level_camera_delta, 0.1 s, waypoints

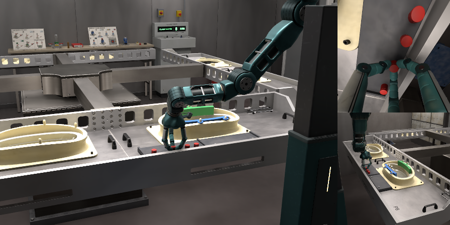R 20 587 1446, 0 100 0, 19 0 -98, 13, tips 0 -15 151, 14 8 152, -13 7 152. Base. Camera 1523, 0 29 96, 100 0 0

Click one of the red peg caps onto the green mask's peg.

R490468517499522514509t500527483i467481473m533480472 B500500500
